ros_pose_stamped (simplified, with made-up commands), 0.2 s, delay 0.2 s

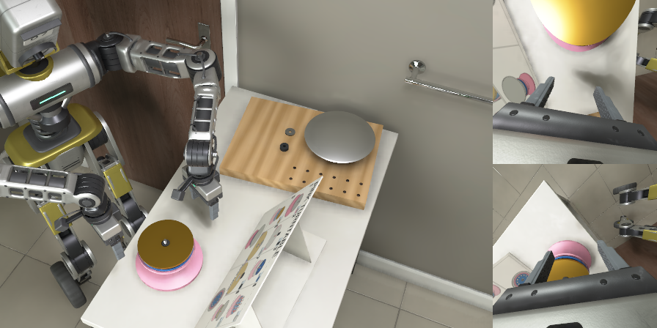R 502 -85 147, 2 1 -100, -100 0 -2, 82. L 539 172 116, 0 0 -100, -100 1 0, 75. Base. Camera 1268 -266 1307, -50 40 -77, 63 78 -1
right_pose: {position: {x: 0.5022, y: -0.0846, z: 0.1473}, orientation: {x: -0.706, y: 0.708, z: -0.003, w: 0.010}}
right_gripper: {position: 0.0821}
left_pose: {position: {x: 0.5393, y: 0.1722, z: 0.1163}, orientation: {x: 0.703, y: -0.711, z: -0.001, w: 0.001}}
left_gripper: {position: 0.0751}
base: {forward: 0.0000, left: 0.0000, turn_left: 0.000}

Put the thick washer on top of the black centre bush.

right_pose: {position: {x: 0.4448, y: -0.1370, z: 0.1707}, orientation: {x: -0.706, y: 0.709, z: -0.001, w: 0.007}}
left_pose: {position: {x: 0.5126, y: 0.2729, z: 0.1069}, orientation: {x: 0.701, y: -0.713, z: -0.002, w: 0.004}}
left_gripper: {position: 0.0706}
